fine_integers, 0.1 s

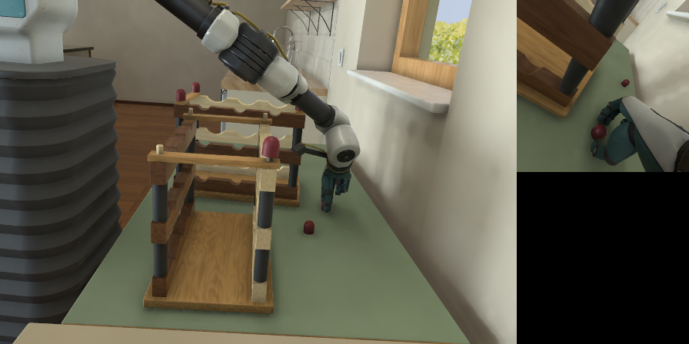R 209 -692 19, -1 0 -100, 99 -11 -1, 39, tips 15 20 124, 24 74 125, 6 73 125, -10 40 66, -22 39 60. Base. Camera -862 -538 455, 95 4 -32, 6 -100 7
20880,-69188,1942,-23339,-20979,87,3884,1476,1972,12417,2394,7369,12506,623,7344,12478,-969,4000,6605,-2158,3910,5969,0,0,0

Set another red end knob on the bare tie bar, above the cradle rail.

20879,-69196,1932,-23337,-20976,91,3002,1476,2472,12417,2394,6969,12506,623,6944,12478,-975,4029,6590,-2062,3925,5908,10,-3,5
